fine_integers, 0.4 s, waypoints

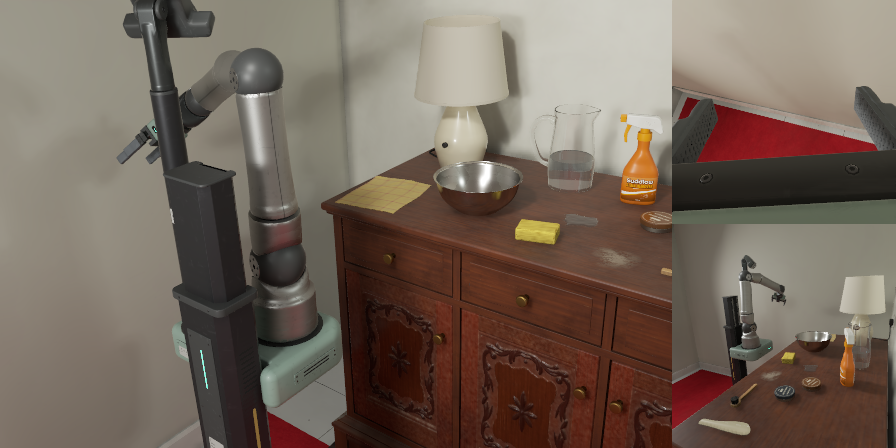R 48 470 363, -49 62 -61, 87 37 -33, 110. Base. Camera -859 -1003 896, 67 62 -41, 66 -75 -6
4803,47039,36278,-13784,-17601,-2570,11000,0,0,0

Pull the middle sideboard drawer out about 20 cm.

19115,42226,33475,-13827,-20101,-5825,11000,-1,-5,0
